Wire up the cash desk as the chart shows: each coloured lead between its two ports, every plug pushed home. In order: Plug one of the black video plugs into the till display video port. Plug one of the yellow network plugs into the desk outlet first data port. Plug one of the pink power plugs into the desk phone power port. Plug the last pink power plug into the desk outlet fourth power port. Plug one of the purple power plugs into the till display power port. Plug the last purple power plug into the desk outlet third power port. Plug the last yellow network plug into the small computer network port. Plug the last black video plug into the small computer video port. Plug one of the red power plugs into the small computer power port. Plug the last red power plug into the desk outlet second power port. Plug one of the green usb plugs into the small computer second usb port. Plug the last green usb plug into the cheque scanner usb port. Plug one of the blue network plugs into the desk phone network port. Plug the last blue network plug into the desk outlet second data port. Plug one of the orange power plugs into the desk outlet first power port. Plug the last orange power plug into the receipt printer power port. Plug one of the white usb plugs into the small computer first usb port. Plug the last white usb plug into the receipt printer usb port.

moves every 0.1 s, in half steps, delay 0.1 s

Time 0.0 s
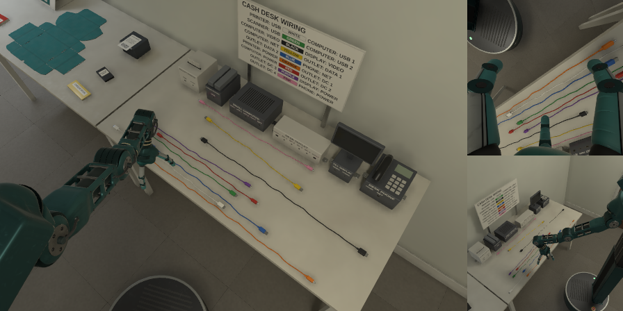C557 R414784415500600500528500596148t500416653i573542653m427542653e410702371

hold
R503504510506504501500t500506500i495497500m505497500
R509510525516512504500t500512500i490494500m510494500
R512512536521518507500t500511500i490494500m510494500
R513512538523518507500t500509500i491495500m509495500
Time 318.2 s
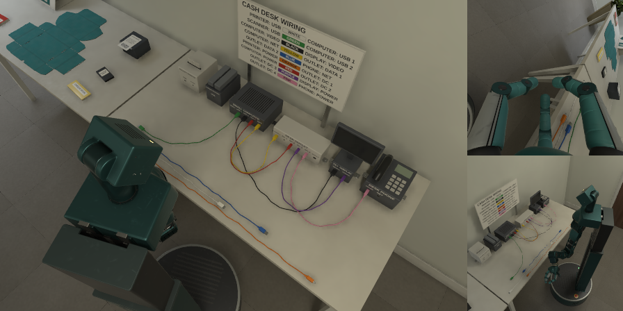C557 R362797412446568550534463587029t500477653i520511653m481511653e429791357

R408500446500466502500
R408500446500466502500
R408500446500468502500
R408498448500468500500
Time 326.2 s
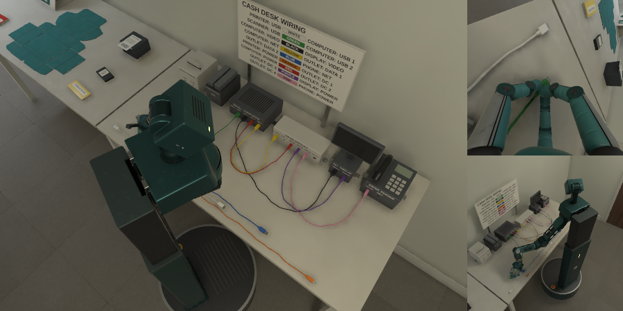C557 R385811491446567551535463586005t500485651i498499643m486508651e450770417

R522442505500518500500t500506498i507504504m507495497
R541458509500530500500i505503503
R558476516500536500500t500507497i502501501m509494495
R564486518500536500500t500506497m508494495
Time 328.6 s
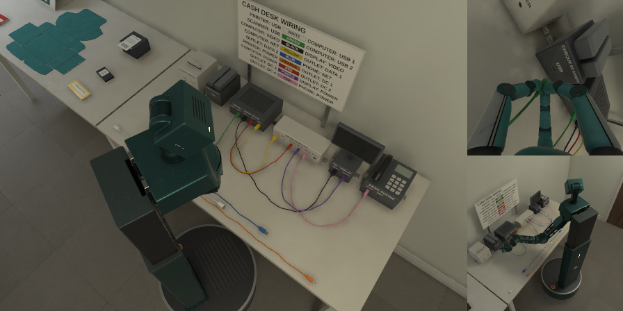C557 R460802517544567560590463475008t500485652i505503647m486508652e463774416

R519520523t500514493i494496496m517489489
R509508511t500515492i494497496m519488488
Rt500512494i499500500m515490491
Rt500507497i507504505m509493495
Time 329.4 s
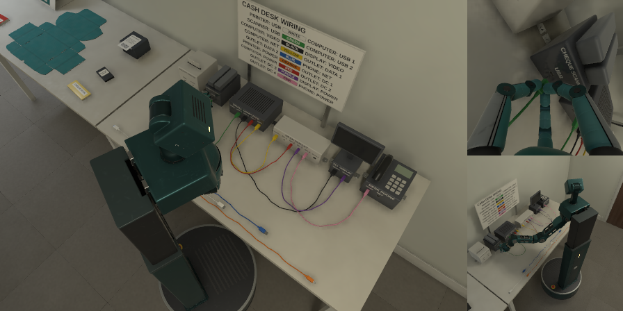C557 R465806522547567558588463472008t500484652i504503647m486508652e464771419

Rm507494496
Rm507494496
R500500500500502502500m507494496
R499498506500506502500m507494496
R500496512498510504500m507494496
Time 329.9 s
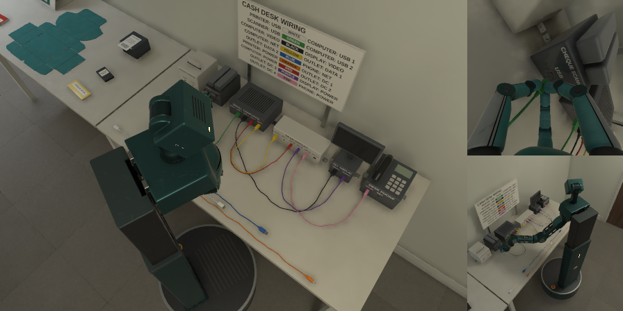C557 R465806522547567558588463472009t500484652i506503648m486508652e464771419

R500496512m507494496
R503498508m507494496
R505500505m507494496
R505498505m507494496
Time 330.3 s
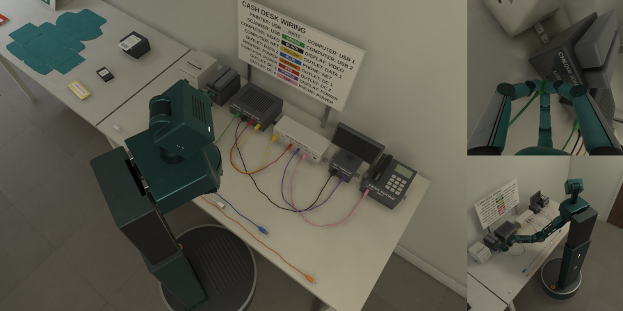C557 R465806524548569555588464468009t500484651i506503648m486508652e464769422

R505500505m507494496
R505500505m507494496
R505500505m507494496
R505500507m507494496
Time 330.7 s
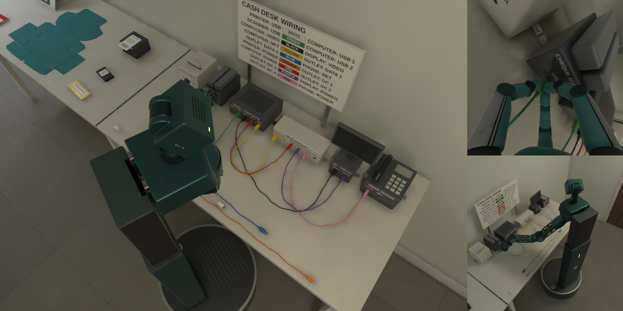C557 R466806525548569555588464468009t500485651i506503648m485508652e464768423

Rt500507497i498499499m510492495
Rt500509496i496498497m512491493
Rt500510495i494497496m514490492
Rt500512494i494496496m516489490
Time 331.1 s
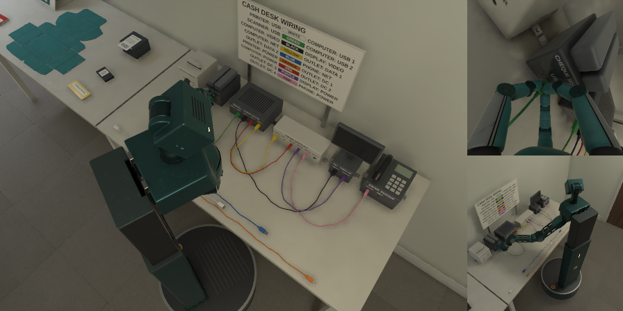C557 R466806525548569555588464468007t500485651i503502646m486508652e464767423

Rt500517491i491495493m521486486
R502502502t500524485i484491486m530481476
Rt500525484m531480475
R503502504t500526483i490494492m532480474
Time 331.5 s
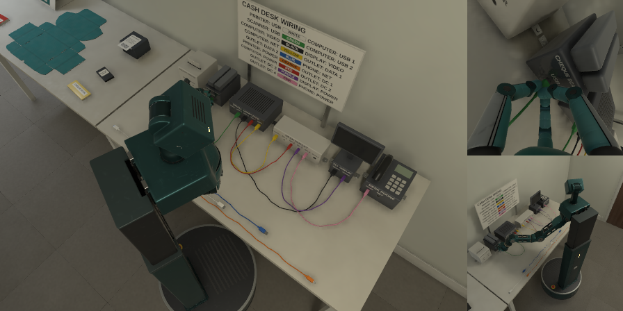C557 R466806525548569555588464468007t500485651i496498640m486508651e464767423

R505502509t500526484i498499501m532480474
R509502509t500525485i500500503m532480475
R511500511t500526484i500500501m534480473
R512500514
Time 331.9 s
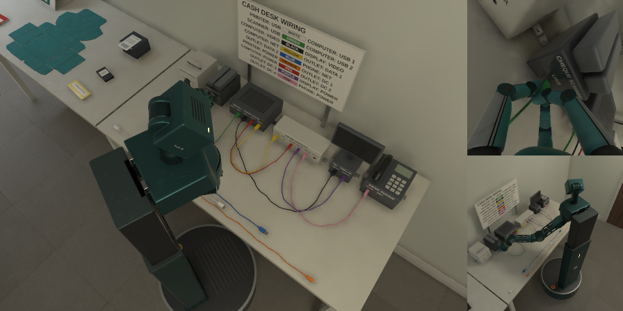C557 R466806526548569555588464469013t500486650i486492634m486508651e464767424

R512500514
R513500512
R514500514
hold
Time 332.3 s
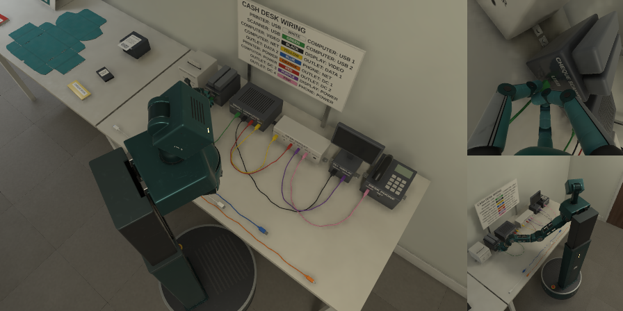C557 R466806526547569554588464469014t500487650i486492633m486508651e465766425

hold
hold
hold
R513500508
R511500505
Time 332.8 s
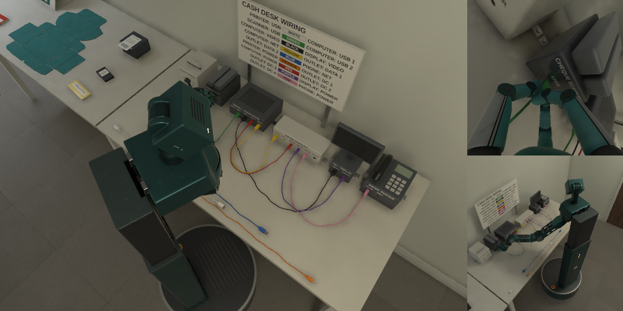C557 R467806526547569554588464469014t500487650i486492633m486508651e465766425

R513500508
R513500510
R513500510
R513500510
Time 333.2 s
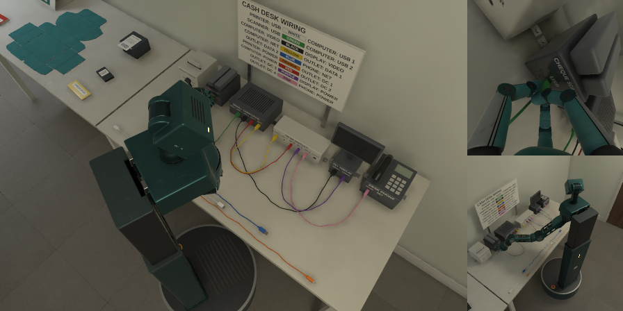C557 R467806527547569555588464469014t500486651i486492633m486508651e465766425

R513500510
hold
hold
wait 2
R504502502t500524486i503501503m531482476
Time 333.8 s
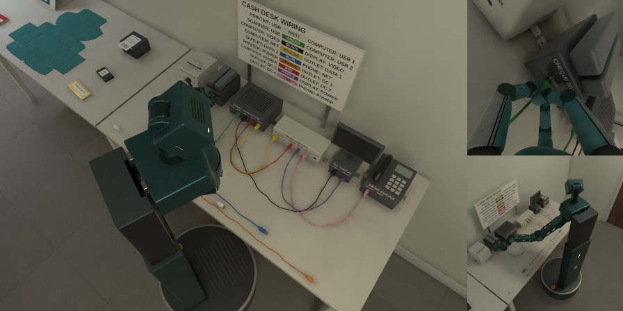C557 R467806527547569555588464469014t500486651i486492633m486508651e465766425

R498502500t500512494i514508511m519489489
R498502500t500498500i527515517m502499499
Rt500494502i530517518m496502501
Rt500493502i529516514m496502501
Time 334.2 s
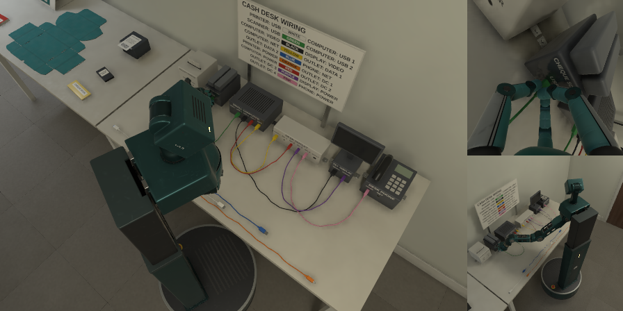C557 R467806527548569555588464468008t500485651i495497640m486508652e465766425

R498502500i513507505m496502501
R498496500t500498500i510506503m498501500
R498492498i508505503
R495488493t500501500i508505503
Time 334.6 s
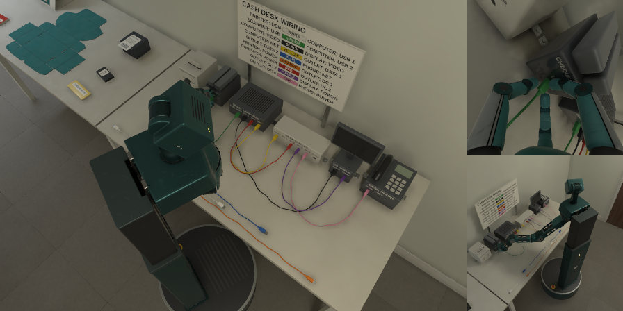C557 R466806526548568555588464468023t500478653i515509651m482511653e464767424

R488484486t500501500m501500500
R478482471i505503501
R471480462i499499499
R469476472i496498499
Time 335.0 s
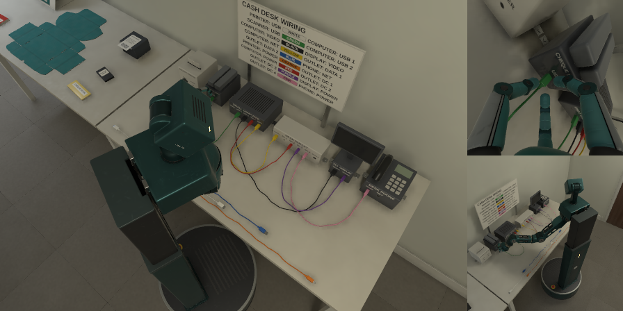C557 R464803523548568555588464468028t500479653i522513654m482510652e463769422

R473476487
R484484496
hold
hold
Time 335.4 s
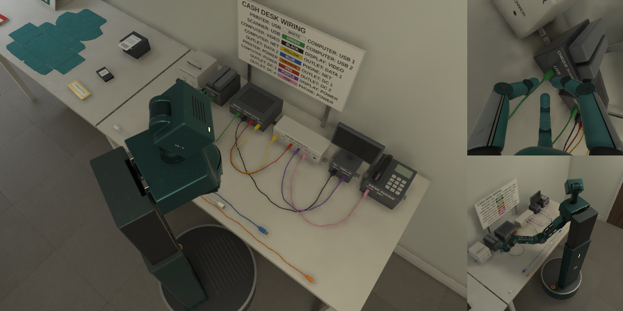C557 R458799519548568555588464468025t500479653i518511653m482510652e461770419

hold
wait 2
R502498502
hold
hold
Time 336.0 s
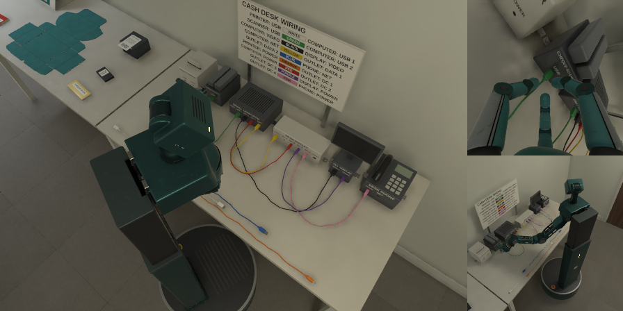C557 R459799519548568555588464468025t500479653i518511653m482510652e461770420

hold
R501500474t500498500i501501500m499501500
R504500450
R506502438
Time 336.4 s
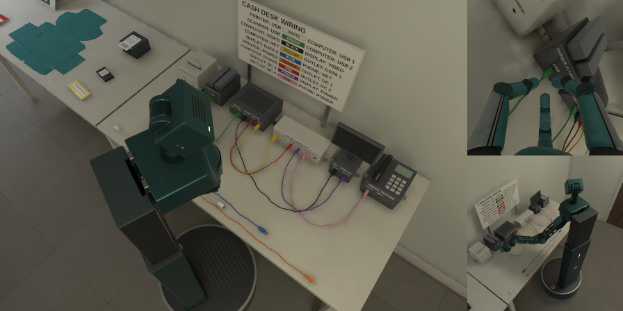C557 R459799516548569555588464469026t500478653i519511653m482510652e461771418

R507500444
R505500464
hold
hold
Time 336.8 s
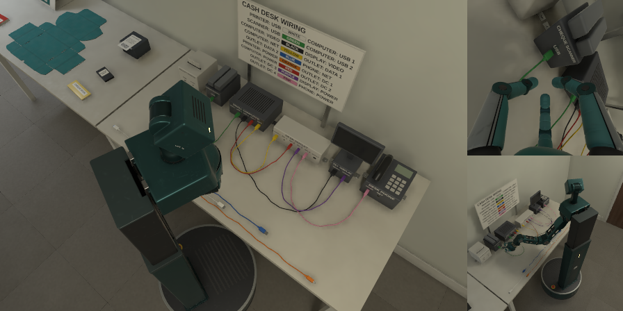C557 R460798506548568555588464468028t500477653i519511653m481511652e462778410

hold
R500500500 B499500499
B494500492
B484500479
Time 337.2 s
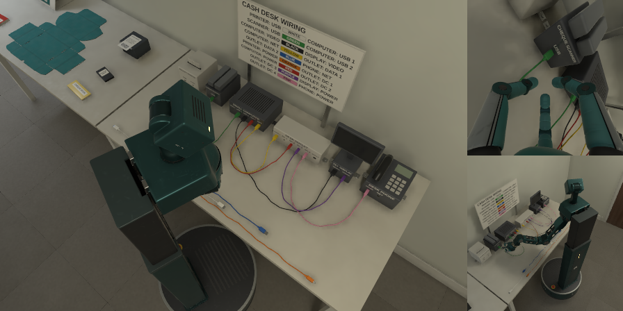C557 R460799507548569555588464468028t500477653i519511653m481511652e462778410

B473501463
R496498498 B463502448
R499498496 B454503438
B448503432
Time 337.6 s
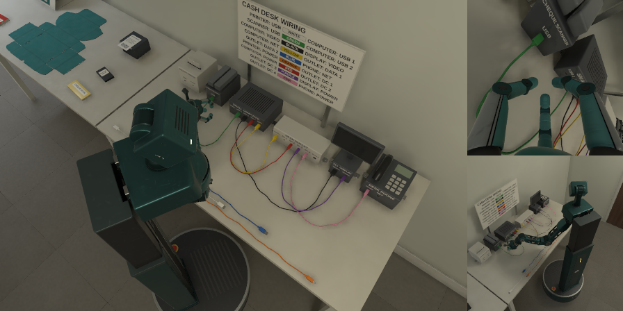C557 R466799501553569550584464460028t500477653i519511653m481511652e459778404

B446504428
R500500502 B445504426
B447504430
B453503438
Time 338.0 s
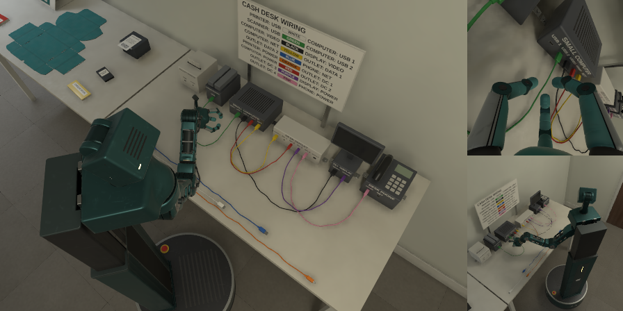C557 R478799484563568536573464441028t500477653i519511653m481511652e450778393

B461502447
B469502460
R502502500 B480501474
B492501489
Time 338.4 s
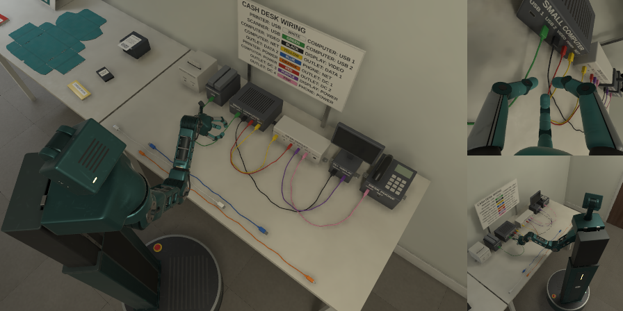C557 R482799473568568527564464432028t500477653i519511653m481511652e441778386

R500500502 B506500489
B520500474
R508502501 B534499455
B544498440
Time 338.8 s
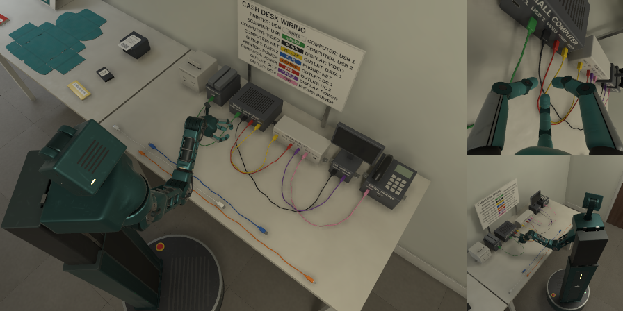C557 R492798469570568523559464428028t500477653i519511653m481511652e444778385

R508502497 B550497432
R504500497 B550497431
B547497436
B540498446
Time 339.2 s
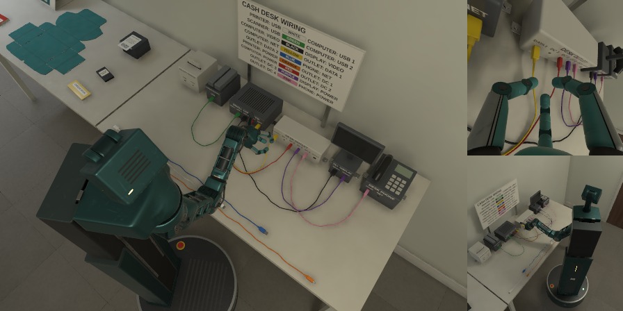C557 R537799449572569510545464418028t500477653i519511653m481511652e471778377

B529499462
R494498501 B515499480
hold
R491498505
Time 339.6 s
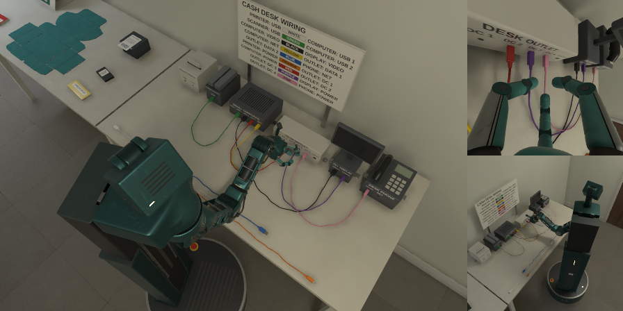C557 R558799436572569503537464414028t500477653i519511653m481511652e488778369

hold
hold
hold
hold
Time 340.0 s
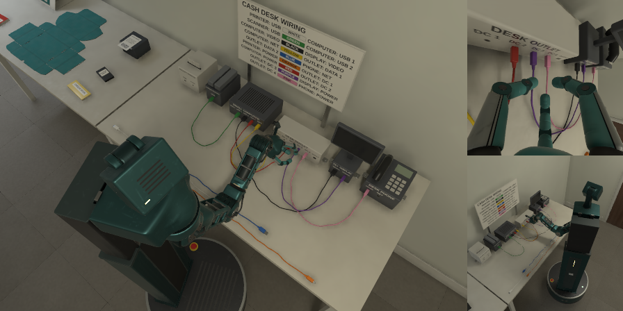C557 R557799437573568503537464414028t500477653i519511653m481511652e488778369

hold
R479494477500502500500
R460490451500506500500
R444492430500514500500
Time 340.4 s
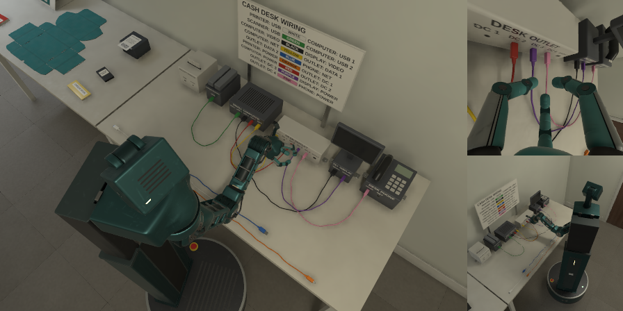C557 R555798435573568502537464414028t500477653i519511653m481511652e487779368

R436494419500524500500
R432498415498528498500
R430500416498530498500
R432502417498530500500
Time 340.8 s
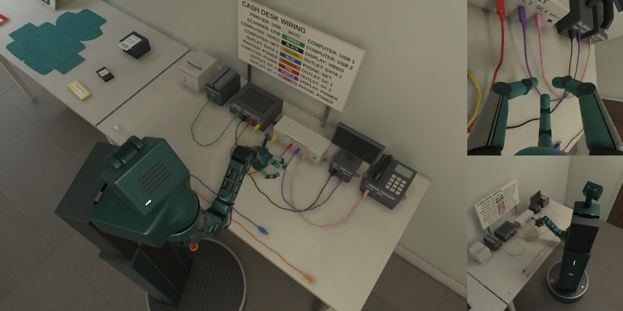C557 R541797417573568491522464409028t500477653i519511653m481511652e478786358

R432502415498532500500
R432500415498532500500
R432500415500530500500
R432500415500530500500
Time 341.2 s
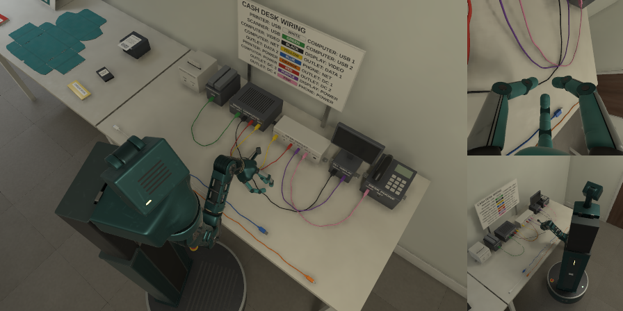C557 R529797401570568477505464407028t500477653i519511653m481511652e469790348

R432502415498530498500
R432502415498530500500
R436502417498530500500
R448504433498526500500
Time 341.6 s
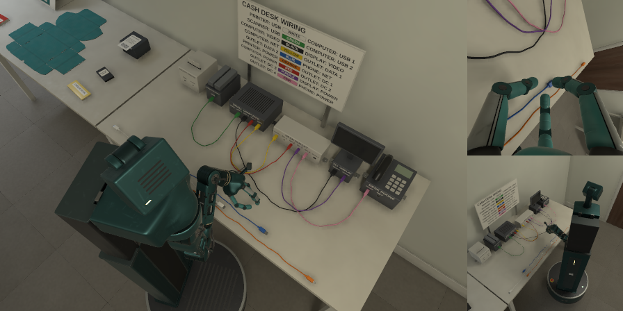C557 R513797380563567462483464408028t500477653i519511653m481511652e463793337

R464508453498520500500
R479508473498512500500
R489506489498506500500
hold
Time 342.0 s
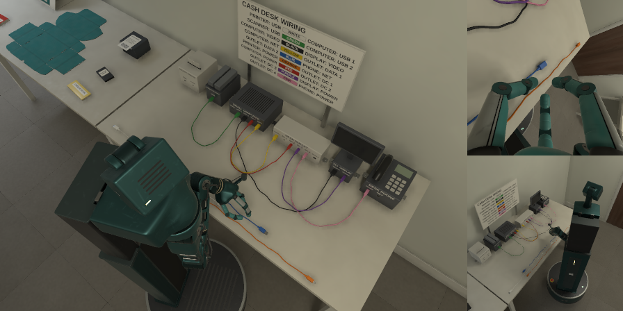C557 R506799371559567454472463411028t500477653i519511653m481511652e462793330

hold
hold
R524512485500508500500
R550524470500516500500
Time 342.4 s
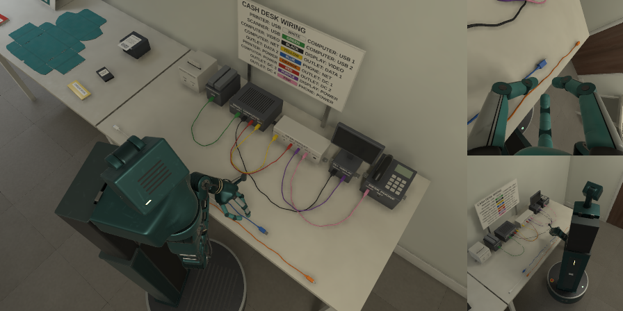C557 R506799371558566453471463412028t500477653i519511653m481511652e462793330

R570536459500522500500
R574544459500524500500
R554552469500516500500
R531552482
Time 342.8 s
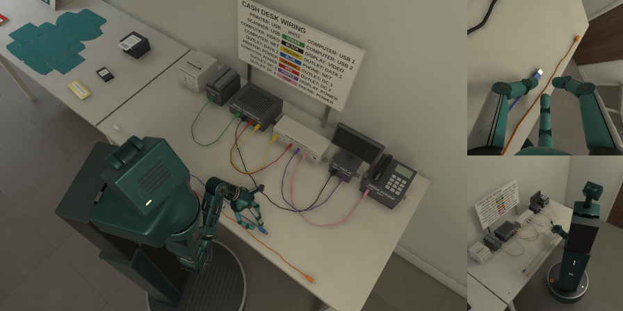C557 R518806364550567445459462417028t500477653i519511653m481511652e461793327

R511540491
R502522496502500498500
R500510500
R500506500t500503500i497498500m502499500
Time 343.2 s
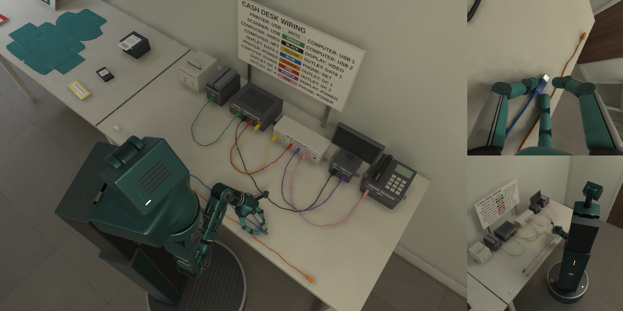C557 R522814361549567444457463418028t500478653i519511653m481511652e459793324

R500506500t500508500i492495500m507496500
R498506498t500503500i497498499m503498499
R498506498t500510495i486492492m514492493
R500506498t500517490i478487484m523487485
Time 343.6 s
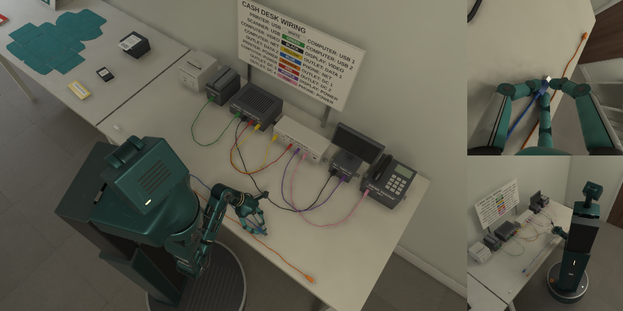C557 R522815361550567444457464418016t500484652i514508652m485509652e459793323

R500506500t500521488i475486482m527484481
Ri485491490
Ri488493492
R500506500
hold
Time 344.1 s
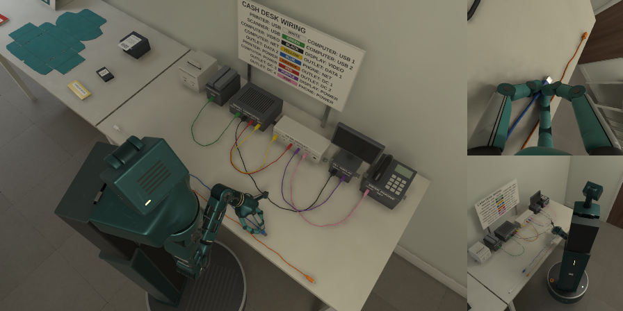C557 R522815361550566444456463418004t500486651i502501645m487507651e459793323

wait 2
R500498500
R500490500
R500474500
R500460500t500515492i496498498m519487487
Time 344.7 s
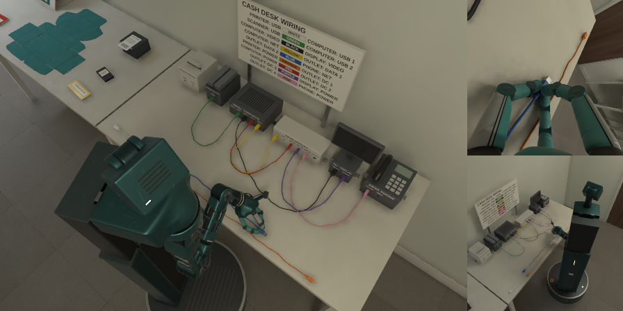C557 R522814361549567444457463418003t500486651i501501644m487507651e459793323

R500446500500498500500t500514493i498498499m517488489
R506436501500494500500m517488489
R528440502498482500500m517487489
R554456503498470500500i498498499m517487488
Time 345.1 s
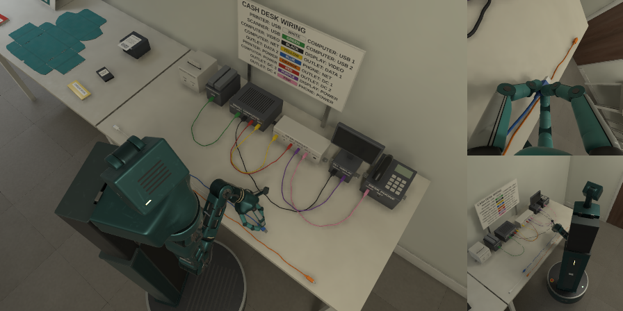C557 R522806361550567445458464417004t500485651i501501644m487508651e461793327

R570474505500464500500i498498499m517487488
R578486506500464500500i498498499m517487488
R580494506500464500500i498498499m517486488
R580498506500462500500t499516491i495497497m520485486
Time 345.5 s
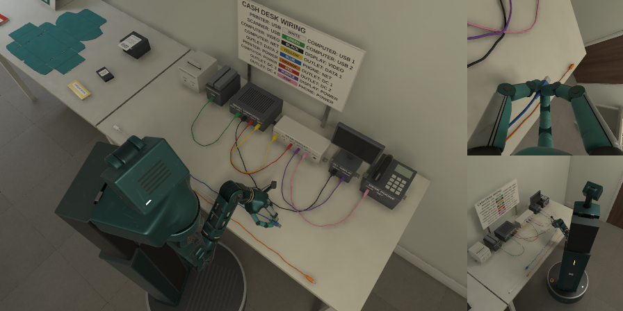C557 R534797362560567457477463410004t500485651i501501645m487508651e464793331

R580500506500462498500t499519489i493495495m522483483
R580500506500462498500t499521488i491494494m524482481
R580500504500462500500t499515491i497497498m518485487
R580500504500462500500t499514492i499498499m516485488
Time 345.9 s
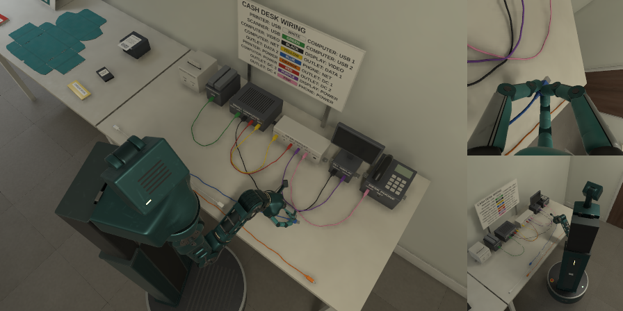C557 R553797364571567477504463407004t500486651i501501644m487508651e469793333

R580504506500464500500t499514492i499498499m516485488
R576510506500466500500t499514492i499498499m516485488
R558524503500476500500t499515492i497497499m517484487
R536536503t499518490i495496497m520482485
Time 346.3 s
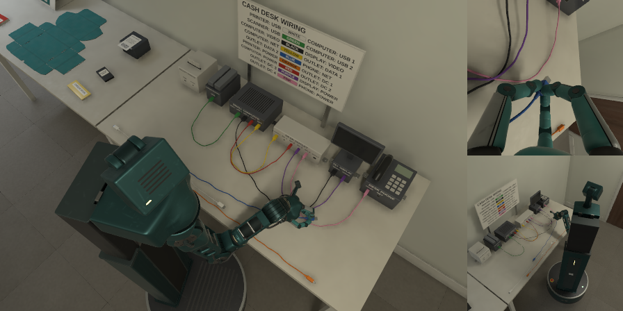C557 R570798366574567496528463412004t500485651i501501644m487508651e481791335

R514528502t499520488i493495495m523481482
Rt499518490i495496497m520482484
Rt499517491i497497499m518483486
R500500500t499515492i500499500m516484488
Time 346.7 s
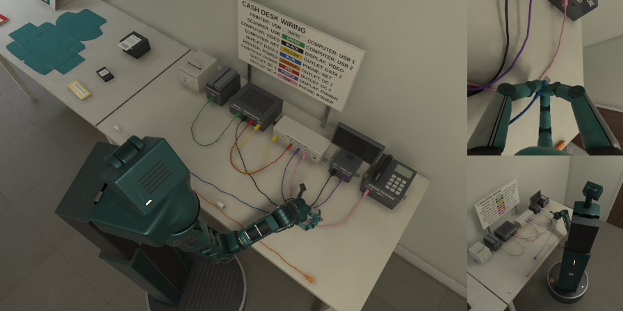C557 R575803367574567499532463413004t500486651i501501645m487507651e483790335

Rt499515492i500499500m516484488
Rt499515492i500499500m516484488 B500500500
R498498504t499515491i500499500m516484487 B501500499
R495498505t499515492i499498500m516484488 B502500498
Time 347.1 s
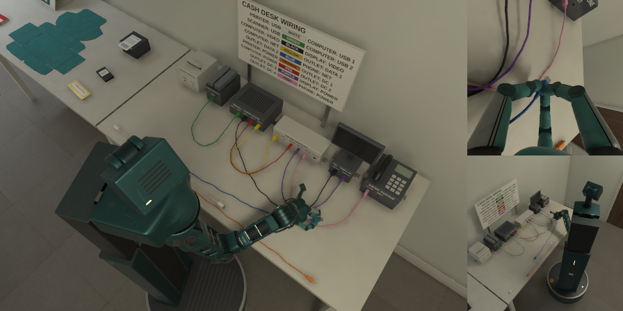C557 R575803367574567499532463413004t500485651i502501645m487508651e483790335

R493500505500498500500t499515492i499498500m516483488 B503500496
R489502507t499515492i499498500m516483488 B504500495
R487500510500498500500t499515491i499498499m516483487 B506500493
R484500514500498500500t499515491i499498499m516483487 B508500492
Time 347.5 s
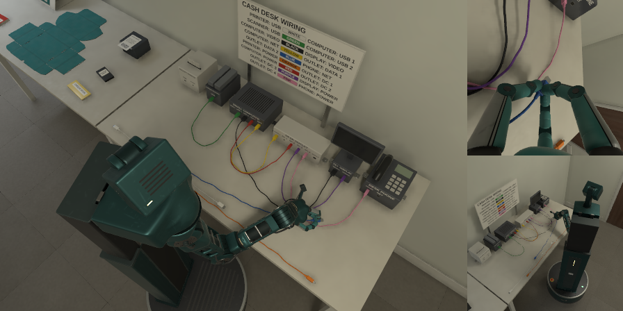C557 R575803366574567499532463413004t500486651i502501646m487508651e483791334

R482500518500496500500t499515491i499498499m516483487 B509500491
R479500524500496500500t499515491i499498499m516483487 B509500491
R474500527500496500500t499515491i499498499m516483487 B510500489
R472500529500496500500t499515492i499498500m516483488 B512500487
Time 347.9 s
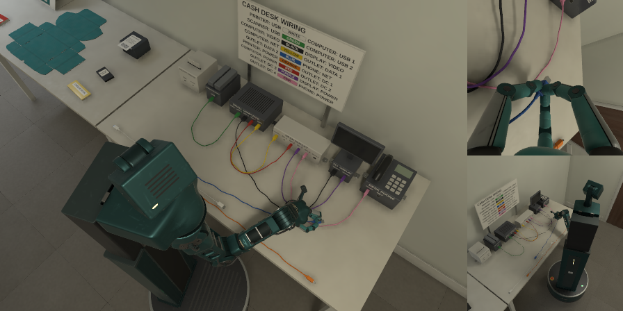C557 R575803365574567498531463413004t500486651i502501646m487508651e484791332

R470500528500496500500t499515492i500498500m516483488 B513500485
R470500530500494500500t499515492i500498500m516483488 B514500485
R467500536500492500500t499516491i500498499m516482487 B514500484
R465500540500492500500t499516491i499498499m516482487 B515500483
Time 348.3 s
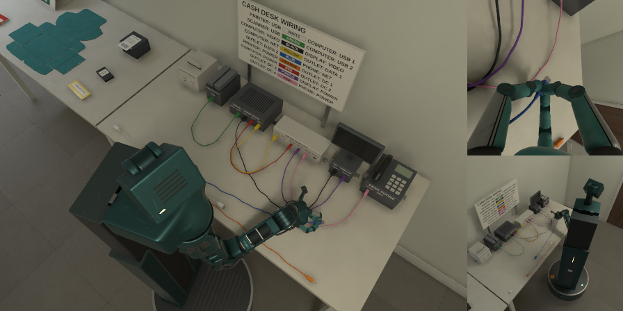C557 R576803364575567497530462412005t500485651i502501646m487508651e485792329

R463500540500494500500t499516491i499498499m516482487 B516500481
R462500542500494500500t499516491i499498499m516482487 B516500481
R462500544502492500500t499516491i499498499m516482487 B516500481
R460500545502492500500t499516491i500498499m516482487 B517500480
